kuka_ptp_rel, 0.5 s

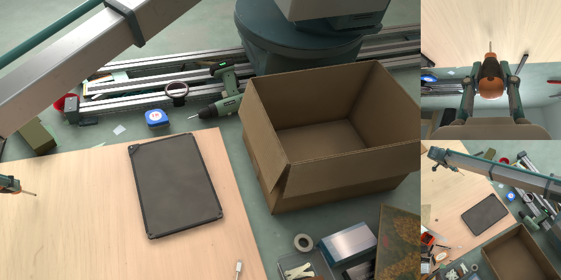R joints -33 80 272 272 -18 -93 126, 877 452 166, -1 -38 -92, 100 -3 0, 31. Torso joints 66. Base. Camera 513 907 785, -14 -61 -78, -98 22 1

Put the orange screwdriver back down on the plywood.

PTP_REL {A1 -0.73, A2 -3.67, A3 12.5, A4 12.5, A5 11.73, A6 12.10, A7 0.23}
GRIP(26.7)
